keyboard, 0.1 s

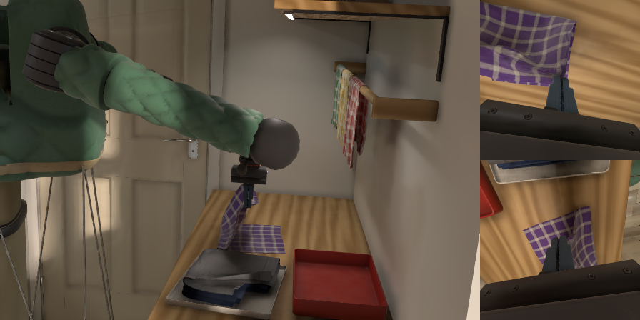R 50 562 1738, 0 100 0, -100 0 8, 2. L 67 562 1968, 0 100 0, 9 0 100, 2. Base. Camera 1529, 1 23 97, 100 -5 0

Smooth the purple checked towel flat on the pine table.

R> r2 w1 x2 L> a2 r2 w1 x2
